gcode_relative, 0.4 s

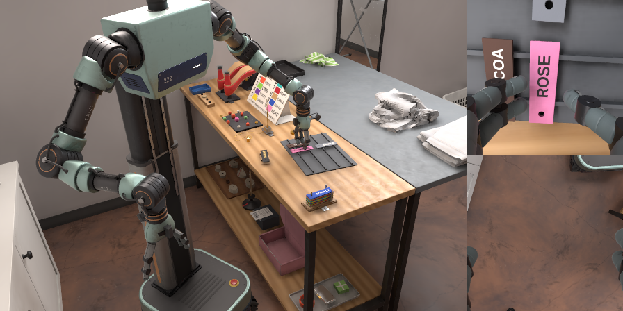R 347 -384 146, 0 0 -100, 0 100 0, 126, tips 0 -75 146, 12 74 147, -12 74 147. L 274 525 48, 0 0 -100, 79 -61 -1, 34, tips 0 26 145, 12 -25 146, -12 -24 146. Base. Camera 1056 -906 976, -55 66 -51, 79 60 -7

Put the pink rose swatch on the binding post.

T2 G91 G1 X-1.2 Y0.5 Z-20.5 A0.0 B0.0 C0.0 S26.3
T2 M100 (thumb) 0.0 -4.6 0.0
T2 M100 (index) 0.0 4.0 0.0
T2 M100 (middle) 0.0 4.0 0.1
